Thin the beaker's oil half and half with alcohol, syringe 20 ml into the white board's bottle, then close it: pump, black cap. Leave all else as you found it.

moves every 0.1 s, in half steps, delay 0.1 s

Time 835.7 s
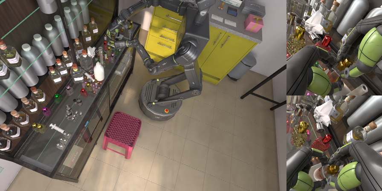C560 R477765538500600500408500460020t515529624i524563626m506564625r490540566l479539560e559702593 L476775537442543569577501564027t516475624i524434625m507432625r490457556l478458550e565759457

Rt500498500m500495500
Rt500503499i500497499m500499499
Rt501513497i499493498m500495497r500500499l500500499
R502500499502506499500t501520495i499490497m500492496r500500497l500500497
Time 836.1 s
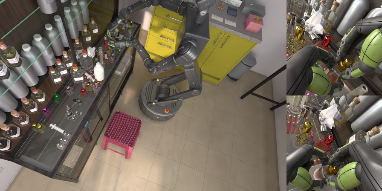C560 R477765538500600500409500459019t515528624i524562626m506561626r490540566l479539560e559701593 L476775537442543569577501564027t516476624i524434625m507432625r490457556l478458550e565759457

R502498499500526500500i498490497
R503498496500550500500r500500497
R503498496500568500500m499491497r500500497l501500498
R501498497500580500500t503519494i498490497m499490496l501501498
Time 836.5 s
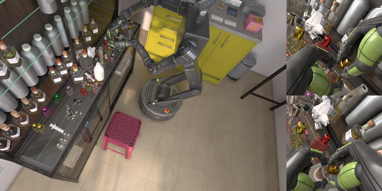C560 R477765538500600500401500484016t514530624i524561625m507561625r490540562l479539557e557701590 L476775537442543569577501564027t516476624i524434625m507432625r490457556l478458550e565759457

R501498497500588500500t504521492i498489496m499489495r500500497l501501498e473500446
R503498496500594500500t504524492i498487496m500489495r500500497l500500498
R504498498500596500500t504524491l500500498
R504498498500594500500r499501497l500500498
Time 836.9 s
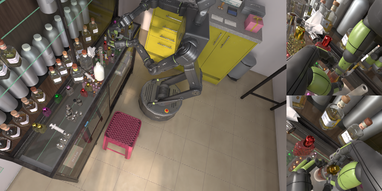C560 R477765538500600500417500556015t515531624i524560626m507561625r491540559l479540554e552702577 L476775537442543569577501564027t516476624i524434625m507432625r490457556l478458550e565759457

R503498496500590500500m499489495l500501498
R504498498500584500500e483508402
R505498497500576500500
R504498498500564500500t503518494i498490496m499492496r500501499
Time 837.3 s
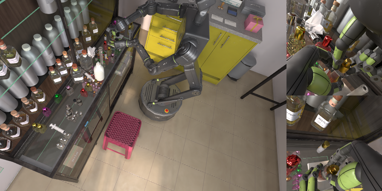C560 R477765538500600500460500592015t515531624i524560626m506561625r490541557l479541552e548704558 L476775537442543569577501564027t515476624i524434625m507432625r490457556l478458550e565759457

R506498499500536500500t501506499i499497499m500497499r500501500
Rt500499500i500501500m500501500r500500501
R503498501t500497500i500503500m501503500r500499501
R501500502500494500500t500495500i500505500m500505500
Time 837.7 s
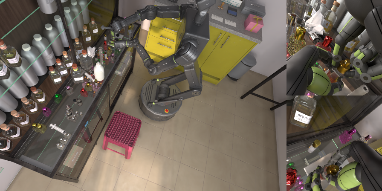C560 R477765538500600500482500598018t515529625i525562626m506562625r490541557l479541552e548705551 L476775537442543569577501564027t515476624i524434625m507432625r490457556l478458550e565759457

R503500501500474500500t500495499i500508499m500506500r500500503l500499502
R503498501500450500500t500498500i499506500m500507501r500500504l500498505
R501496502500430500500i499502500m500506501e504488584
R501496502500420500500m500501500r500500505l500500503
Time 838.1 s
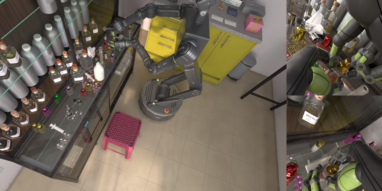C560 R477766538500600500457500590029t514525624i524569625m506569625r490541560l478539555e548704564 L476775537442543569577501564027t515476624i524434625m507432625r490457556l478458550e565759457

R503498501500414500500r500500504l500501503
R500496500500408500500m500498500r500500504l501500502e525486587
R500498500500406500500
R502498499500406500500l501500501
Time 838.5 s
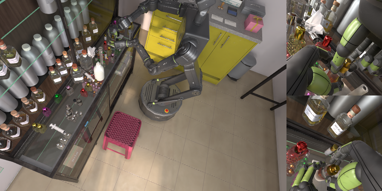C560 R477766538500600501410500544028t515525624i524568626m506569625r490540565l479539559e553701582 L476775537442543569577501564027t515476624i524434625m507432625r490457556l478458550e565759457

R502498499500410500500l500500501
R500496500500416500500t500505500i500494500m500495500e520496539
R500496500498426501500
R500496500498438501500t500505500i500494500m500495500
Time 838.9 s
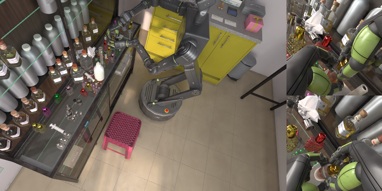C560 R477766538500600501402500480023t515527624i524565626m506566625r490540566l479539559e558701592 L476775537442543569577501564027t515476624i524434625m507432625r490457556l478458550e565759457

R500498500500464500500t500502500i500494500m500499500
R502498499500488500500t500505499i500496499m500497499
Rt501515495i499493497m500494497r500500498l500500498
Rt501522492i498490496m499491496r500500497l501500497
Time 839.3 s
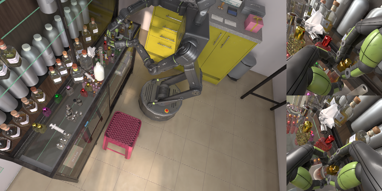C560 R477765538500600500409500458018t515529625i524562626m506563625r490540566l479539559e559701593 L476775537442543569577501564027t516476624i524434625m507432625r490457556l478458550e565759457

Rt501517494i498492497m500494497
Ri498490497m500493498r500500497l501501497
Rr500500497
Rl500500498
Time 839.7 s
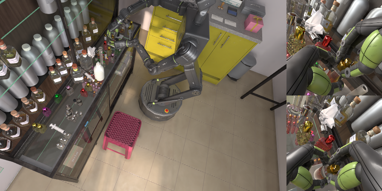C560 R477765538500600500409500458016t515531624i524562626m506562625r490540562l479540556e559702593 L476775537442543569577501564027t516476624i524434625m507432625r490457556l478458550e565759457

R501498497500504500500t501517495r500500497l500500498
R501498497500526500500
R504498498500552500500t501518495i498490497m499492497r500501497l500501498
R504498498500570500500t502519494l500501498e485490476
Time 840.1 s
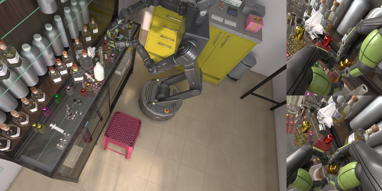C560 R477765538500600500404500471016t514531624i524561625m507562625r490540559l479540554e558701592 L476775537442543569577501564027t516476624i524434625m507432625r490457556l478458550e565759457

R501498497500580500500t503520493i498489496m499491496r500501498
R501500497500588500500t504521493m500490496l500501498
R503500496500592500500t504523492i498488496r499501499
R504498498500594500500r499501499e469506420
